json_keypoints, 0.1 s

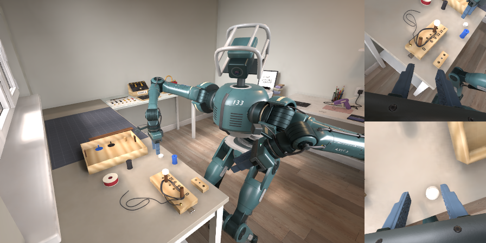R 391 -255 63, 0 0 -100, -20 -98 0, 52. L 351 242 227, 35 -66 -66, -88 -48 1, 38. Base. Camera 789 539 604, -55 -74 -39, -80 60 -3
{"right": {"points": [391.7, -254.3, 183.1, 398.7, -219.1, 63.0, 384.0, -290.0, 63.2]}, "left": {"points": [308.6, 320.9, 306.9, 325.5, 227.7, 227.7, 376.2, 255.7, 226.9]}, "base": [0.0, 0.0, 0.000]}

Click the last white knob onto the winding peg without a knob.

{"right": {"points": [377.6, -256.5, 172.2, 384.4, -221.3, 52.1, 369.8, -292.2, 52.3]}, "left": {"points": [308.5, 320.8, 307.0, 325.4, 227.6, 227.7, 376.1, 255.6, 226.9]}, "base": [-0.2, -0.2, 0.000]}
